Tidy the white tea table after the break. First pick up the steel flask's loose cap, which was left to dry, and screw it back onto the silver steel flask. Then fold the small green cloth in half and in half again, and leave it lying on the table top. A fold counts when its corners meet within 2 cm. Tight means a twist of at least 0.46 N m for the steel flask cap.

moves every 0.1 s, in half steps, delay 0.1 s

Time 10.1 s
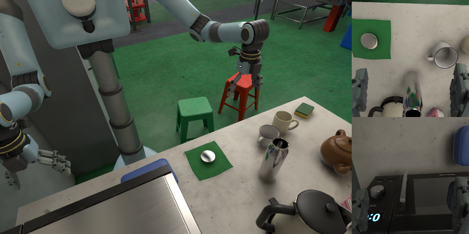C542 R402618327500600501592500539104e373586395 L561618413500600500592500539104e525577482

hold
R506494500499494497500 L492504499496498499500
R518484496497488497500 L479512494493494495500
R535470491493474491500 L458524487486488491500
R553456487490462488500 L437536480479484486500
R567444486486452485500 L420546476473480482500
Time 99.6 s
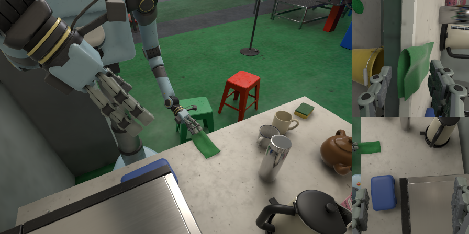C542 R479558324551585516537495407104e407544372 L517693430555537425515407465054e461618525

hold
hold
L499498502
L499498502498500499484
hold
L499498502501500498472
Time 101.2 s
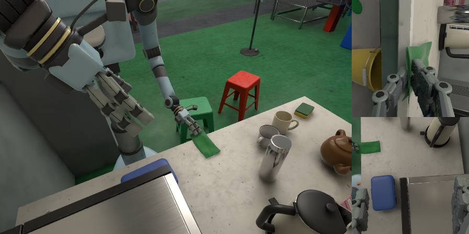C542 R479557324551585516537495407104e407544372 L517692430556536425515407466003e461617526

hold
L502494501506500502500
L503484497511500504500
L504478495513498505500
L503478492513500505500
L503478492515500505500
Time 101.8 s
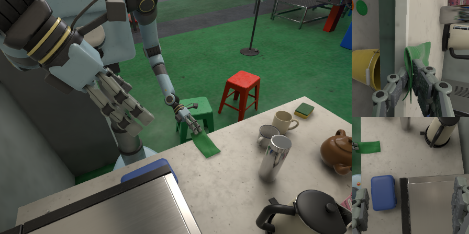C542 R479557324551585516537495407104e407544372 L517689430555543428518410459003e461616529

L503478492514500507500
L501478490516500508500
L502476488518500509500
L503476486522500510500
L503476486526502511500
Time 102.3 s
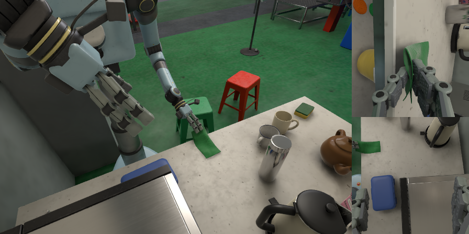C542 R479557324551585516537495407104e407544372 L518682427552556435523418448003e463615530

L504476482527502514500
L505476480529502515500
L506478479529500513500
L508482477529500513500
L508484477529500513500
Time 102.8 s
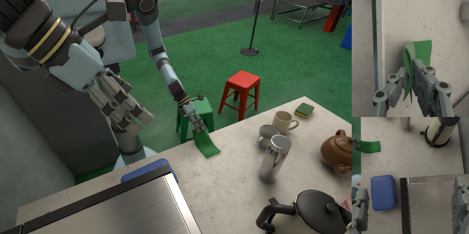C542 R479557324551585516537495407104e407544372 L520677422544575452531436429003e470619522

L510484478528500512500
L510488478528498512500
L510490478529498513500
L510492478529500515500
L511494476527500514500
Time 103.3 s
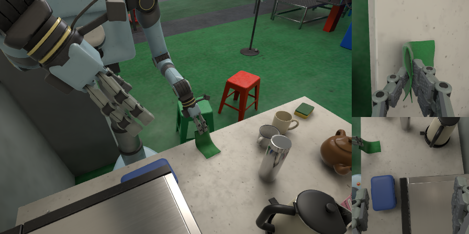C542 R479557324551585516537495407104e407544372 L523673416535590473537460416003e477624504

L511498476528500512500
L511498476528498512500
L509500476529498513500
L509504474529500513500
L511508474528500512500
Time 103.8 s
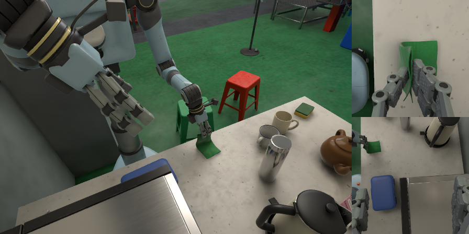C542 R479557324551585515537495407104e407544372 L525673410524597497541487410003e483625482

L511510474528500512500
L511512474528500512500
L509514474528500512500
L510516478524500511500
L507512481518500509500
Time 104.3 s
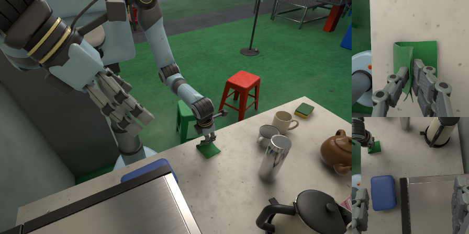C542 R479558324551585515537495407104e407544372 L528677403513597522541514410003e488620461

L504508489511500506500
L501502496506500502500
hold
L500498500
hold
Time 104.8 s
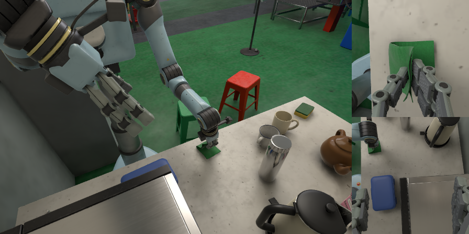C542 R479557324551585516537495407104e407544372 L529678401510595529540523411003e489618456

L501504498502498501500
L506510496505496504500
L510518489509494505500
L514526486513492507500
L512530483514490507500
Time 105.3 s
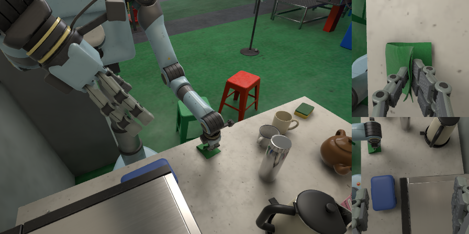C542 R479557324551585515537495407104e407544372 L531682399505593535543530415003e493613448

L512526485513490507500
L508516490509494505500
L503506497
hold
hold
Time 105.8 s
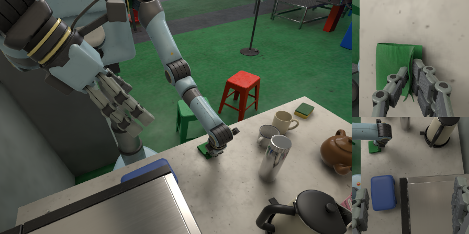C542 R479558324551585516537495407104e407544372 L533686397500591542546537419003e497605438

hold
L499500502500500500521
hold
hold
hold
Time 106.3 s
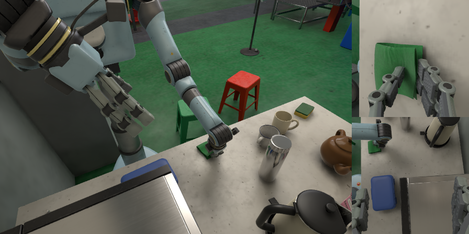C542 R479558324551585516537495407104e407544372 L533686397500591541546537419024e497605438

hold
hold
L501494498
L501484490
L503474486498500499510
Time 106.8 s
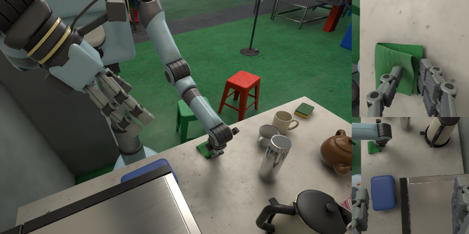C542 R479558324551585516537495407104e407544372 L533685396500591541546537419025e497605437

L504466489489500500500
L506462500478498501529
L509464516468498499500
L510468527460500499530
L508472531460500500500
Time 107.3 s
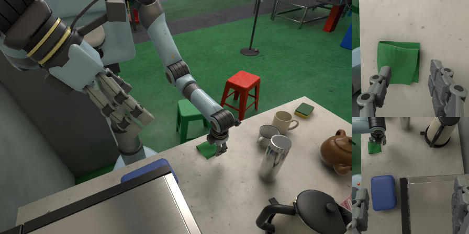C542 R479558324551585516537495407104e407544372 L535676397501598521547518413063e497614454

L507476528463500502517
L505482521474500501500
L502488513485500501500
L501494504493500502500
hold
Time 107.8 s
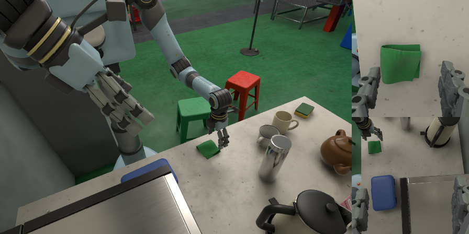C542 R479557324551585516537495407104e407544372 L536672401500600501546500411080e501618472

hold
hold
L485508505500500500483
L473518511500502500460
L462528516500504500460
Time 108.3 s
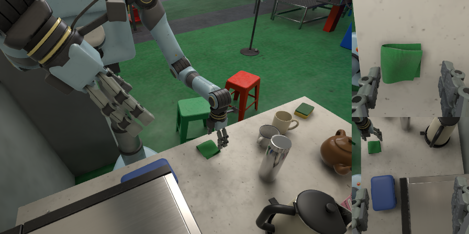C542 R479558324551585516537495407104e407544372 L534674402500600500546500411073e499619473

L457530519498504499460
L453532517498502499460
L456534516500502500460
L469534510500502500467
L484532503500502500500
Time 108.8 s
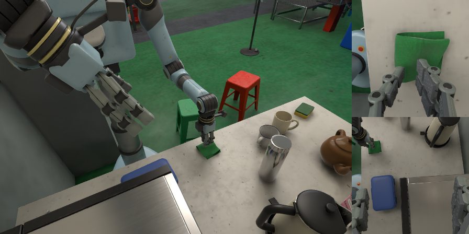C542 R479557324551585516537495407104e407544372 L523682406500600500544500410003e490623478

L497526497
L505520491
L508514490
L508512490
L507512492
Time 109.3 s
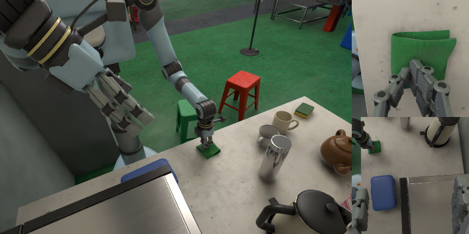C542 R479558324551585516537495407104e407544372 L524688404500600500543500410000e490623475

L506510494
L503506497
hold
hold
hold
hold
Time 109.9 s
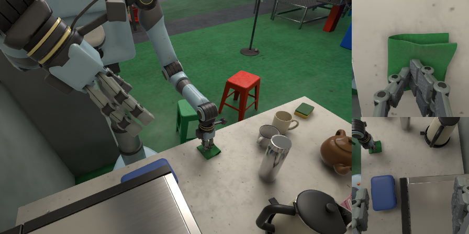C542 R479558324551585516537495407104e407544372 L525690403500600500543500410000e490623474

L500502500
L500504500
L500504500
hold
hold
L500504500
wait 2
L499496502
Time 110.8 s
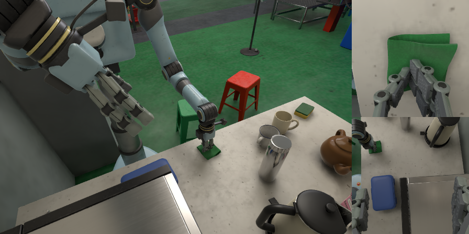C542 R479557324551585516537495407104e407544372 L525690403500600500543500410000e490623474

L499488502
L499478502
L502468501500500500521
L511456500
L522450499500498500540
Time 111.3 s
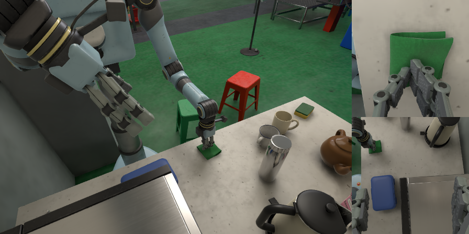C542 R479557324551585516537495407104e407544372 L526684403500600500543500410010e492622475

L535450498500496500540
L546454497502496501540
L542462496501496503540
L530474498500498500529
L515486499
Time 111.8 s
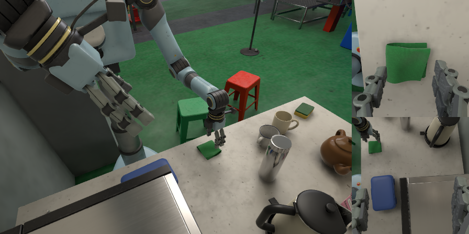C542 R479558324551585516537495407104e407544372 L535673402500600500546500411079e500619473

L502494501500500500500
hold
hold
hold
hold
